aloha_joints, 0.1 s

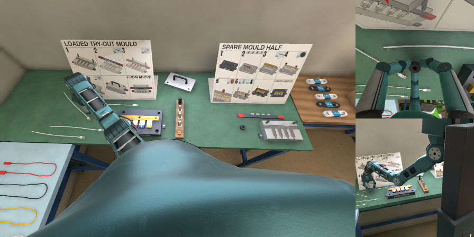R joints -31 45 65 11 -72 164, 580 320 33, 0 0 -100, -68 -73 0, 20, tips 0 -18 151, 16 9 151, -16 9 151. Torso joints 635. Base. Camera 92 -15 660, 45 -11 -89, -24 -97 0
[-0.536, 0.793, 1.136, 0.191, -1.257, 2.859, 0.14, 0.000, -0.018, 0.151, 0.016, 0.009, 0.151, -0.016, 0.009, 0.151, 0.635, 0.000, 0.000, 0.000]

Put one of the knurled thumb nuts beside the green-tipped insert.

[-0.537, 0.799, 1.148, 0.190, -1.274, 2.863, 0.03, 0.000, -0.002, 0.144, -0.005, -0.003, 0.139, 0.005, -0.003, 0.139, 0.635, 0.000, 0.000, 0.000]
